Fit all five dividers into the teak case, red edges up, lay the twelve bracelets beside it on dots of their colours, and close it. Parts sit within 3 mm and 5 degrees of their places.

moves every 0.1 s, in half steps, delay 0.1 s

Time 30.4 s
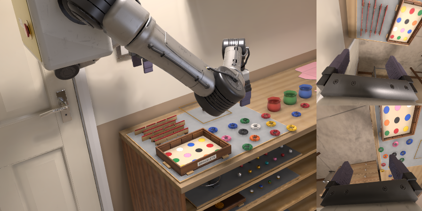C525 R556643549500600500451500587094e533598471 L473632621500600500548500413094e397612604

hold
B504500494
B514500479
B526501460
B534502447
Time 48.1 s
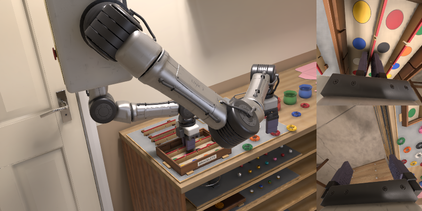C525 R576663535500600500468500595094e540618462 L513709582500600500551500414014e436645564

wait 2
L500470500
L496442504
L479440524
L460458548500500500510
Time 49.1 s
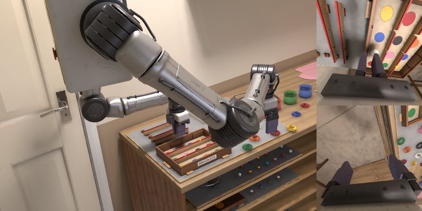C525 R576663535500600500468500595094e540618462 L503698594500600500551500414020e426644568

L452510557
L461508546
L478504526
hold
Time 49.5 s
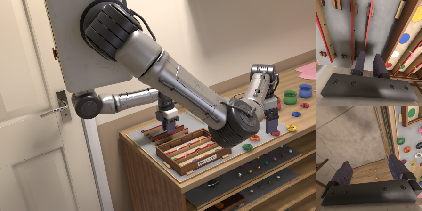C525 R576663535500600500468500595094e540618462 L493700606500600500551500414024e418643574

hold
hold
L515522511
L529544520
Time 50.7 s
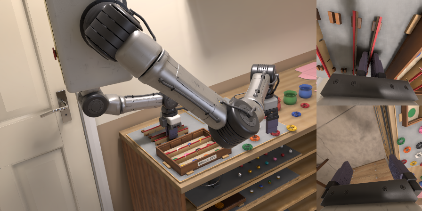C525 R576663535500600500468500595094e540618462 L496711611500600500551500414008e424644578

hold
hold
L500462500
L503428497500502500500
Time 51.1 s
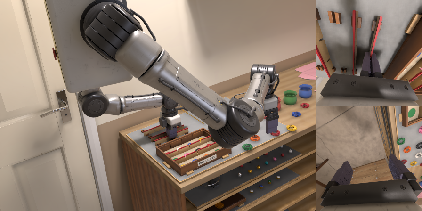C525 R576663535500600500468500595094e540618462 L496711611500600500551500414002e424644578

L512428489500516500500
L521450481500530500500
L528472477499538501500
L531486477500540503500
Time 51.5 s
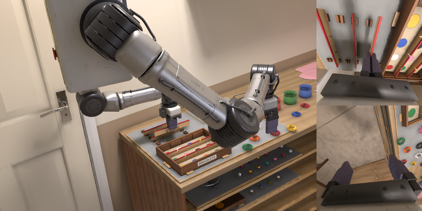C525 R576663535500600500468500595094e540618462 L498698609500600500542500409002e422643579

L529496476500540503500
L528500474499540501500
L528502477499540501500
L528502477500540500500
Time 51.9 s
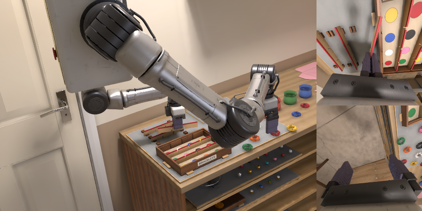C525 R576663535500600500468500595094e540618462 L504696604498600500514500401002e426643584

L529502476500540500500
L528502474499540501500
L529500476500538503500
L529500476501538501500
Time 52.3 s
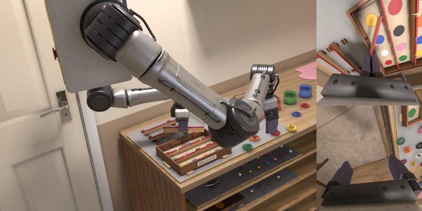C525 R576663535500600500468500595094e540618462 L510697599498600500486500401002e430643588

L529502476500540500500
L528502477500540500500
L529502479501540501500
L529500476501540501500
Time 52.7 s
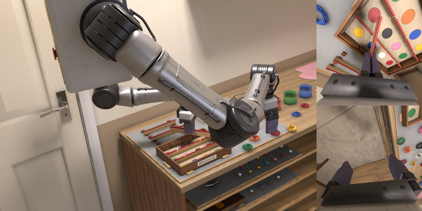C525 R576663535500600500468500595094e540618462 L516697594497600502458500409002e436642591

L529500476500540503500
L528500477499538501500
L528502477500538500500
L528502477500538500500
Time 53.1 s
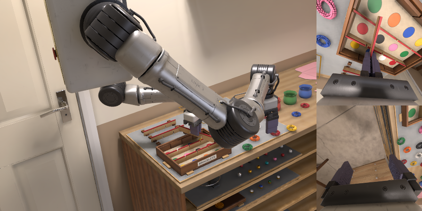C525 R576663535500600500468500595094e540618462 L522697589496600503434500425002e443641594

L529502476501540501500
L528500477501538501500
L519500485500524500500
hold
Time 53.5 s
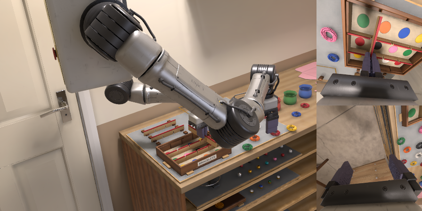C525 R577663535500600500468500595094e540618462 L528698584496600505416500446002e450640596

hold
hold
L500510500
L500518503
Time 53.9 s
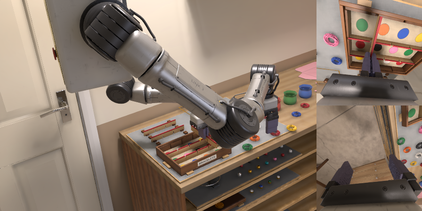C525 R576663535500600500468500595094e540618462 L529698584497600505414500449002e451640596

L501516499
L503506497499500499500
L502502496497500497500
L500504500494500497500
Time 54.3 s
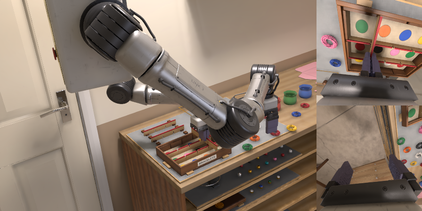C525 R576663535500600500468500595094e540618462 L529701583497600504414500449002e451640595

L499506501494500497500
L499508501494500497500
L499512501
L499518501499500499500
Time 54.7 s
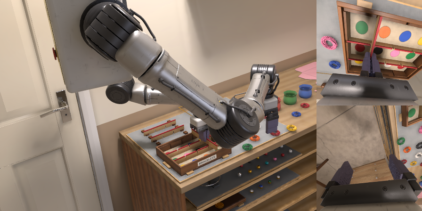C525 R576663535500600500468500595094e540618462 L529702583499600501414500449002e450640595

L500524500e501504489
L500528500
L500526500
L500520500500500500512
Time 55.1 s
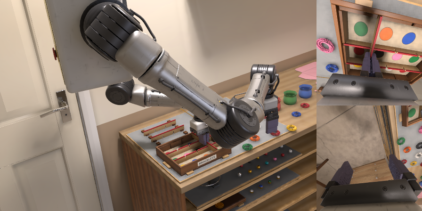C525 R576663535500600500468500595094e540618462 L529706584500600500414500449002e450641594

hold
hold
hold
hold
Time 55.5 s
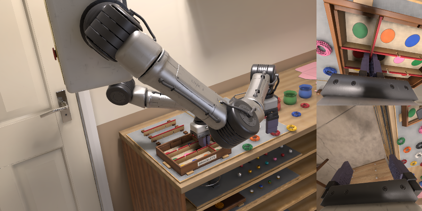C525 R576663535500600500468500595094e540618462 L529709584500600500414500449011e451641593

hold
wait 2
L499464501500498500500
L494432505500494500500
L484434515500482500500
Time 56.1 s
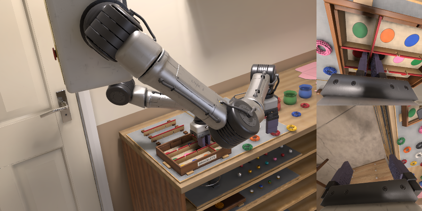C525 R576663535500600500468500595094e540618462 L529707583500600500414500448014e450641594

L469464523500468500510
L462486527500462500500
L462496527500460500500
L465500527500460500500
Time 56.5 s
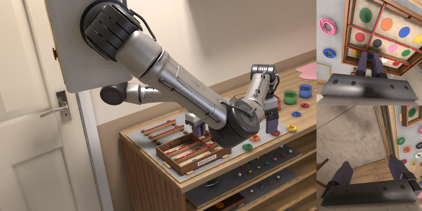C525 R576663535500600500468500595094e540618462 L523697588500600500426500433020e443641596

L465504527500460500500
L463506528500462500500
L463504528500462500500
L463504528500460500500
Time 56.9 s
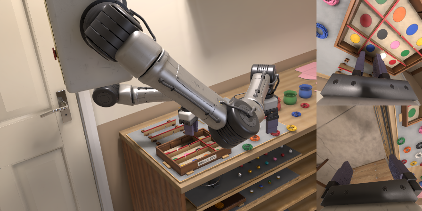C525 R576663535500600500468500595094e540618462 L516698593500600500447500415024e435642594

L465504527500460500500e467502479
L465504527500462500500
L465504527500462500500
L463504528501462501500
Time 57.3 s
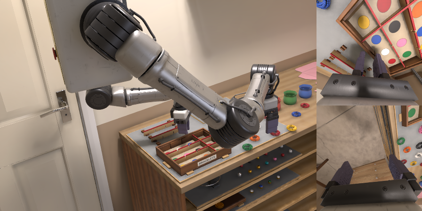C525 R576663535500600500468500595094e540618462 L509698599501600500473500404024e428642591

L463504528501460501500
L465504527500460500500
L463504528500460500500
L463502528500462500500
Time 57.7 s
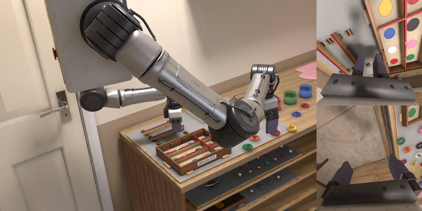C525 R576663535500600500468500595094e540618462 L501699605500600500501500400024e422642587

L463504528500462500500
L465504527500462500500
L462504527500460500500
L463504528500460500500
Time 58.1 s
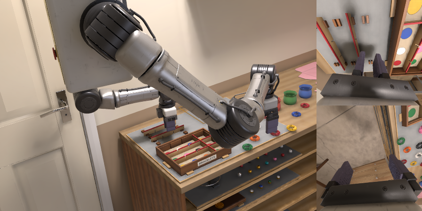C525 R576663535500600500468500595094e540618462 L494700610500600500529500404024e417642583

L465504527501464501500
L479502516501478501500
L493500507500492500500
L500500500
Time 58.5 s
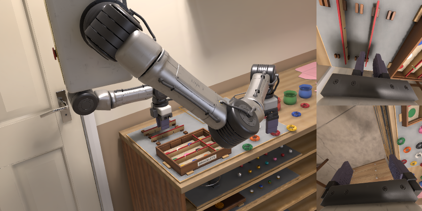C525 R576663535500600500468500595094e540618462 L487700615500600500551500414024e414642580

L500500500
L501504501
L515522511
L527540518
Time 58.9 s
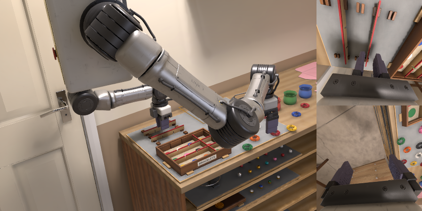C525 R576663535500600500468500595094e540618462 L487701615500600500551500414024e414642580

L525546515
L512540508500500500476
L503526500
L500512500
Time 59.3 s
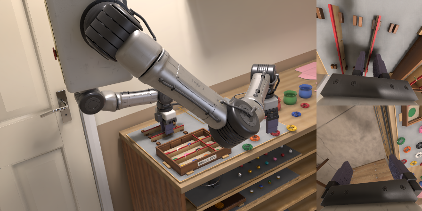C525 R577663535500600500468500595094e540618462 L491709618500600500551500414024e421643582

hold
hold
L500500500
hold
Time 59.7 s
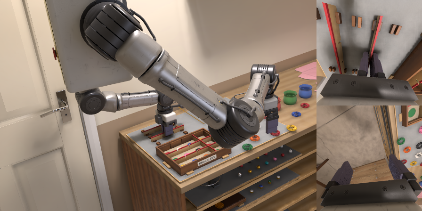C525 R576663535500600500468500595094e540618462 L491711618500600500551500414005e421643582

hold
hold
L501462499
L503428497500502500500
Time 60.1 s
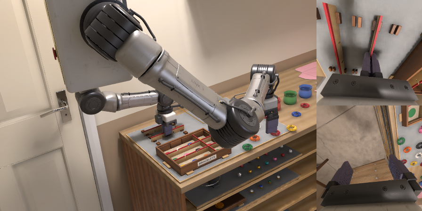C525 R576663535500600500468500595094e540618462 L491710618500600500551500414002e421643582

L509426486500516500500
L515450472499530501500
L520472463500538503500
L523486463499540501500
